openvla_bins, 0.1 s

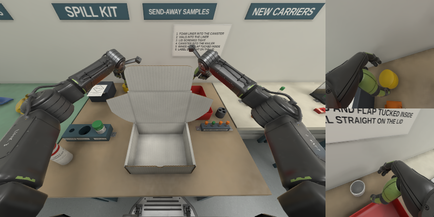R 199 -187 689, -29 40 87, 73 -49 47, 66, tips 15 6 124, 24 87 125, 6 88 125, -10 41 66, -22 39 59. L -235 -174 706, -4 62 78, 34 74 -58, 76, tips 15 -1 124, 24 -92 125, 6 -92 125, -10 -40 66, -21 -39 60. Base. Head 0 46. Camera 1276, 0 -69 -72

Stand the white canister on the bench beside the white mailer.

116 127 136 127 130 130 176 128 128 128 128 128 128 128 128 128 128 128 128 128 128 128 128 128 128 128 128 128 202 128 128 128 128 128 128 128 128 128 128 128 128 128 128 128 128 128 128 128 128
